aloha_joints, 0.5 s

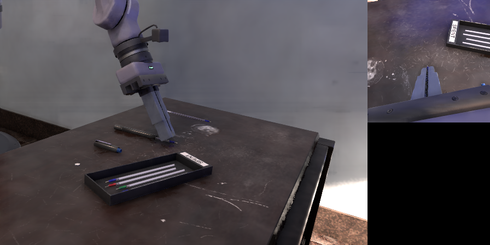R joints -12 92 72 34 -22 -17, 628 80 19, 56 -5 -83, 4 -100 9, 2. Torso joints 6. Camera 932 -522 259, -39 87 -30, 89 44 11
[-0.201, 1.604, 1.265, 0.594, -0.391, -0.288, 0.02, 0.006]

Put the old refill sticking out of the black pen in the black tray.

[-0.187, 1.687, 0.997, 0.948, -0.226, -0.754, 0.05, 0.006]
